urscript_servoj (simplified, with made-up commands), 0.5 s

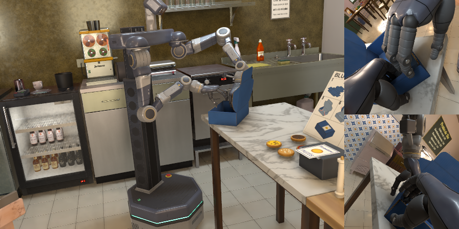R joints 27 12 -88 111 -35 -60 48, 423 83 889, 49 19 -85, 79 32 52, 50, tips 15 13 124, 21 81 125, 4 76 126, -13 81 121, -27 83 109. L joints 30 100 -129 78 -23 39 97, 496 93 856, 1 0 -100, -3 100 0, 23, tips 15 -28 124, 21 -66 125, 4 -66 125, -12 -67 122, -27 -68 109. Torso joints 557. Base. Camera 1130 -1536 1335, -53 80 -28, 85 53 -8
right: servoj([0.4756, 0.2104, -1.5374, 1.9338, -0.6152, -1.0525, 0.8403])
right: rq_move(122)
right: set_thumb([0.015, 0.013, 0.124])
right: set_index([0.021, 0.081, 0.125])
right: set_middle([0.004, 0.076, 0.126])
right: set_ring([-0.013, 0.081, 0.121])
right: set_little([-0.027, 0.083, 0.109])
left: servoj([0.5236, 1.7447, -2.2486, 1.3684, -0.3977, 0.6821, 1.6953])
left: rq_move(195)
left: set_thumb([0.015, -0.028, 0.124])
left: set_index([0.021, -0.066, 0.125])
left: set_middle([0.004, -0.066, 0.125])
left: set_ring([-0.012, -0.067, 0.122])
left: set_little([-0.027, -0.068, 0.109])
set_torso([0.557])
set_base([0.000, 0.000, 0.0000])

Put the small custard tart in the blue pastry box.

right: servoj([0.5729, 0.2393, -1.5667, 2.1038, -0.4757, -1.1675, 0.6985])
right: rq_move(125)
right: set_thumb([0.015, 0.014, 0.124])
right: set_index([0.021, 0.081, 0.126])
right: set_middle([0.004, 0.076, 0.125])
right: set_little([-0.027, 0.084, 0.109])
left: servoj([0.5250, 1.7453, -2.2492, 1.3725, -0.3986, 0.6780, 1.6955])
left: rq_move(194)
left: set_thumb([0.015, -0.029, 0.124])
left: set_index([0.021, -0.065, 0.125])
left: set_little([-0.028, -0.068, 0.109])
set_base([0.000, 0.000, -0.0001])
